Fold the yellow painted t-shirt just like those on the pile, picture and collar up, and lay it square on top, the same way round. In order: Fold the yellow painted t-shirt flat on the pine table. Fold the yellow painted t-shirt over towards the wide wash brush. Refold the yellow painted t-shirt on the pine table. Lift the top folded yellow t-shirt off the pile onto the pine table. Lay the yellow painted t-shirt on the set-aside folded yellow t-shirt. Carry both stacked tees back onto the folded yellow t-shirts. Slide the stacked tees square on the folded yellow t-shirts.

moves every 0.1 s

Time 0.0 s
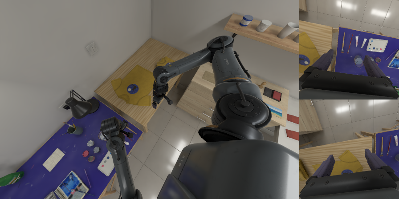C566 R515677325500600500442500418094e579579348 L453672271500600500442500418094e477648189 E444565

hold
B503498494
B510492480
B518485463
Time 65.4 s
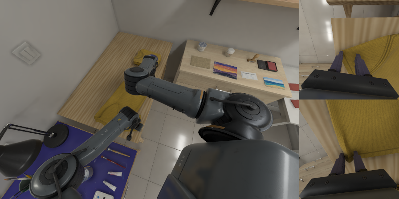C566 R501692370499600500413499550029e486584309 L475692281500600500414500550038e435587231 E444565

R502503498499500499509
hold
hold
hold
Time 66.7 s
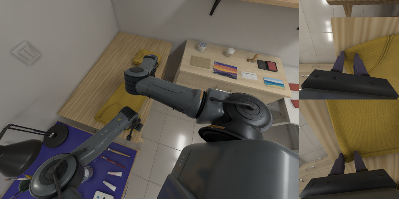C566 R501692370499600500413499550025e485584309 L475692281500600500414500550024e435587230 E444565

hold
R502504498499500499491 L500503498500500500490
R502504498500500499490 L500503498500499500490
R502504497500500499494 L501503498499499500495
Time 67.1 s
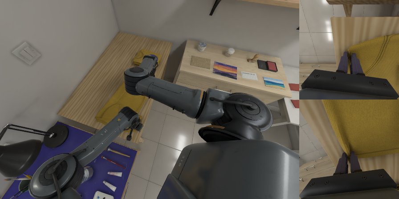C566 R501692370500600501413499549008e486584309 L475692281501600501413500550008e435587230 E444565

hold
R503504497499500500495 L501503498500500500495
hold
R502504497
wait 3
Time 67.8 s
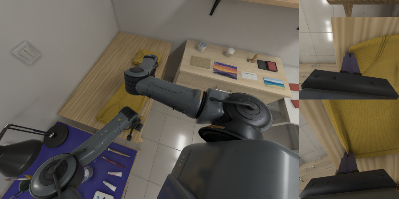C566 R501692370499600501413499549004e486584309 L475692281500600501413500550003e435587230 E444565

R502501496499501499500 L500496498500501501500
R503499496 L499489498
R501497498499501499500 L498484499
R499494500 L497482501
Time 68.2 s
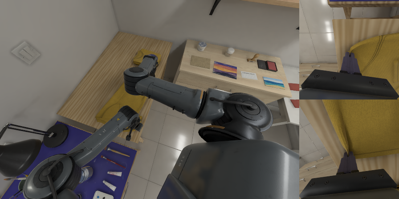C566 R502692369500600500414500550004e485583309 L474689281500600501414499550003e433584230 E444565

R498493501 L496481503
R499493501 L495481503501500500500
R498493501 L492481504
R497493502 L490479506
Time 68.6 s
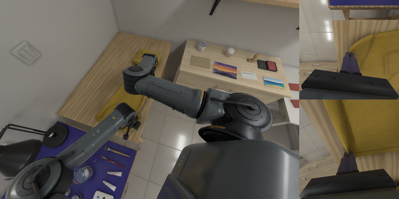C566 R501688369501600499414501551004e485581309 L472679282499600502414499550003e431579229 E444565

R497492503 L488479507501500500500
R497493503 L487480507
R496495502 L485483508
R495495502 L483485510501500501500e498486500
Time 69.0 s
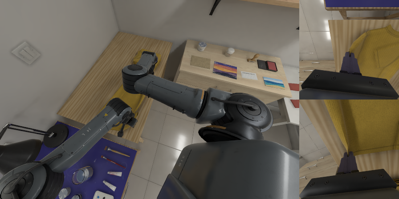C566 R499685370501600499414501551004e484580309 L466670286499600503414498550003e428573228 E444565

R495496503 L481487511
R494497503 L479488512501500500500
R494497503 L477490513
R493498504 L476493513502500500500
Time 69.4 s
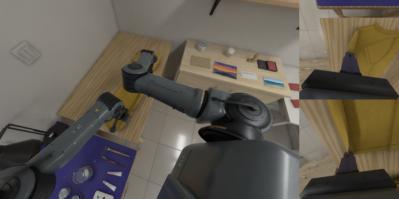C566 R497683372501600499414501551004e484579309 L457665291499600504414497550003e427569227 E444565

R494499504 L476496514
R494499503 L475497514
R493500503 L475499514501500501500
R493501504 L475502514502500501500
